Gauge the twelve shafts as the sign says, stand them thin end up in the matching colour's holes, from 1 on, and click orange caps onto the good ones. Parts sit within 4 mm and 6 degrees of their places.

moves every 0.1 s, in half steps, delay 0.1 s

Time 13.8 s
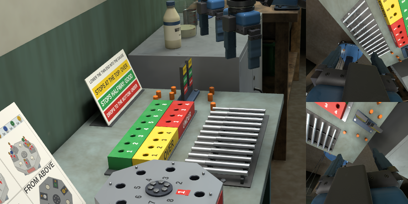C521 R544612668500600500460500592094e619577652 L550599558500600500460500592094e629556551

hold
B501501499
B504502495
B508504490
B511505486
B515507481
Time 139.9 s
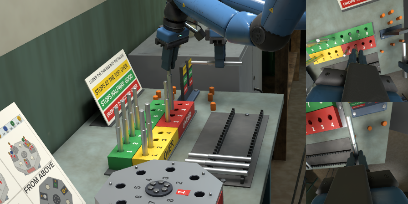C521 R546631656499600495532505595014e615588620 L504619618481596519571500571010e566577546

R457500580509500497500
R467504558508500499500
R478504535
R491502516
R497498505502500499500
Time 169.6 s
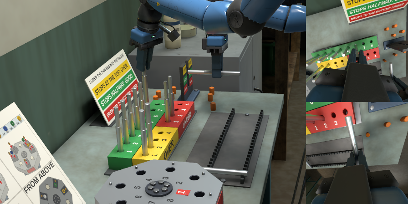C521 R545634641497599490532510594014e619588618 L485619620481596518569500572011e553568553

R492484602511500496500
R482494597509500497500
R472500585508498497500
R473502564508498497500
R481500538
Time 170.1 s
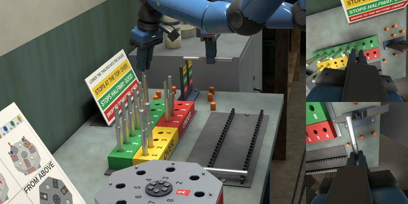C521 R541632666500600498532502595014e606587625 L485619620481596518569500572011e553568553

R491500516
R497498505
hold
R500498500
hold
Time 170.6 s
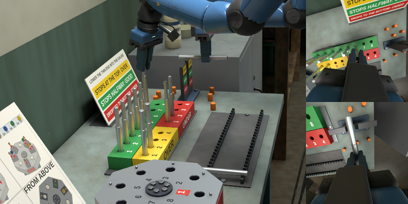C521 R539632670500600500531500595014e605587627 L485619620481596518569500572011e553568553

hold
hold
hold
R500502500 L502502499
R500510500 L502508499
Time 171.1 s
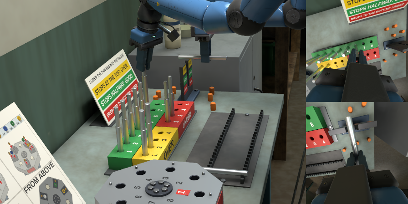C521 R539633670500600500531500595014e605586627 L485619620481596518569500572011e553568553

R500522500 L502516499
R502532499 L501522497
R500532500 L501522497
R500526500 L500520500
R500516500 L500526500
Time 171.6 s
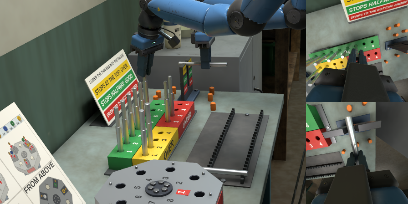C521 R538640670500600499531500595014e605587626 L485624620481596518569500572011e553568553

R502508499 L500530500
R502504499 L502532499
L502530499
L500522500
L500512500
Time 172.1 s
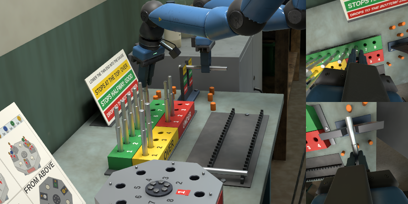C521 R538642670499600500531500595014e606587626 L486633620481596518569500572011e553568553

L500504500
hold
hold
R502490499 L500502500500500500516
R501476497499500498500
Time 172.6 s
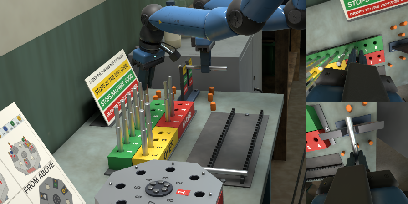C521 R539641670500600500531500595014e606587626 L485634620481596518569500572011e553568554

R498460488501498504500
R500456475501494508500 L502500499
R502466457501486515500 L501488497
R504478444499480523500 L501472497
R506486435499478528500 L504450499503500497500
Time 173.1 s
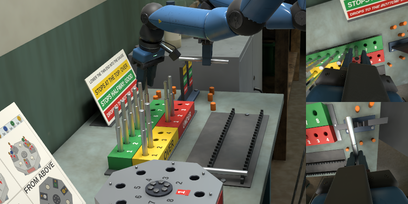C521 R539632660486599499520504598014e613588621 L486630620481596519569500572027e553569553

R506488435499476530500 L511438496503500491500
R501488434499476530500 L525448494507500483500
R495492436499476530500 L537466490510500473500
R487496437499476530500 L542478486512498466500
R481500437499476528500 L544482485514498466500
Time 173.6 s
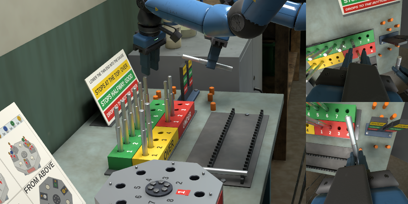C521 R538631644463593494498506600014e631586611 L493619618499597526567481572027e553570550

R477502438499474528500 L546484487516498465500
R477502438498474530500 L546482487515498463500
R477502438498476530500 L546480485515500463500
R477502438499476530500 L548480486515500463500
R478502440499476528500 L546480487514498466500
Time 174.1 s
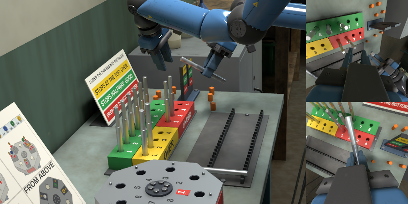C521 R531632625440578480471502596014e641584610 L507614614533585541552448567027e552572544

R480502448500478525500 L540480487513498468500
R488502464499486517500 L528484490509500476500
R493500479499492509500 L519490494506500485500
R497500492499496504500 L509496497504500492500
R499498498
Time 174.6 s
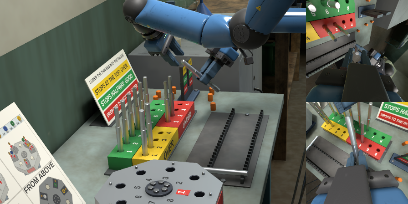C521 R529632618434570474462499592014e644583611 L513611612545576546543436564027e552573541

hold
hold
L502500499
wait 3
L505502503
L509508503
L517516507
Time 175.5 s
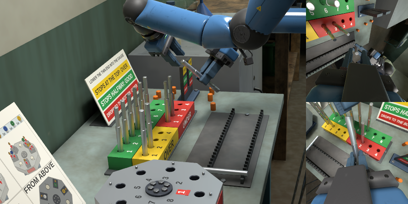C521 R529632618434570474462499592014e644583611 L513612612545576546543436564027e553574541

L522522509
L527526510
L526526508498500501500
L519518506
L510510505
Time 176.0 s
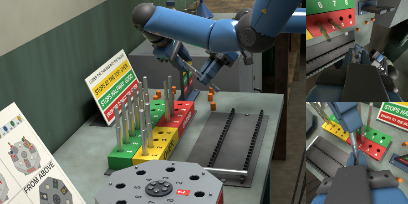C521 R529632618434570474462499592014e644583611 L519618615545577545543437564027e557576540

L505506503
L502502499
hold
L500498500500500500482
hold
hold
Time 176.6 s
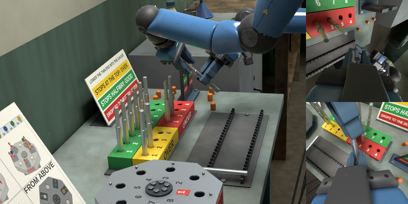C521 R529632618434570474462499592014e644583611 L520619615545577545543437564027e557576540

hold
hold
hold
R500500500500500500520
L502500499500500500496
L502500499500500500504
